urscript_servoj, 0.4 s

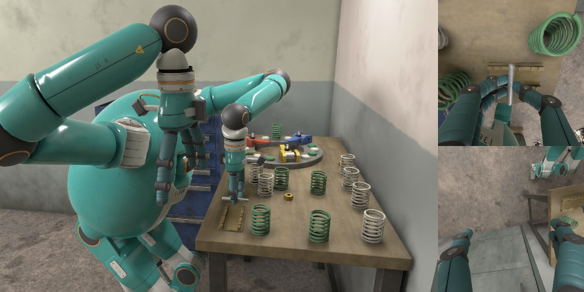R joints 109 120 -44 113 124 -115 -58, 328 -419 1069, 0 0 -100, 0 100 0, 126, tips 0 -75 146, 12 74 147, -12 74 147. L joints 136 29 -84 110 -75 78 24, 335 -92 866, 0 -1 -100, 9 -100 1, 4, tips 0 10 144, 12 -11 146, -12 -11 146. Torso joints 352. Base. Camera 544 -878 1287, -29 90 -31, 95 30 -2
servoj([1.9020, 2.0943, -0.7675, 1.9738, 2.1644, -2.0122, -1.0062]) # right
rq_move(0) # right
set_thumb([0.000, -0.075, 0.146]) # right
set_index([0.012, 0.074, 0.147]) # right
set_middle([-0.012, 0.074, 0.147]) # right
servoj([2.3722, 0.4981, -1.4681, 1.9176, -1.3176, 1.3617, 0.4171]) # left
rq_move(247) # left
set_thumb([0.000, 0.010, 0.144]) # left
set_index([0.012, -0.011, 0.146]) # left
set_middle([-0.012, -0.011, 0.146]) # left
set_torso([0.352])
set_base([0.000, 0.000, 0.0000])

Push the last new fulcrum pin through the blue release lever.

servoj([2.3719, 0.8141, -1.3967, 2.0639, -1.2219, 1.4585, 0.1626]) # left
rq_move(255) # left
set_thumb([0.000, -0.011, 0.133]) # left
set_index([0.012, 0.007, 0.138]) # left
set_middle([-0.012, 0.007, 0.138]) # left
set_base([0.000, 0.000, 0.0001])
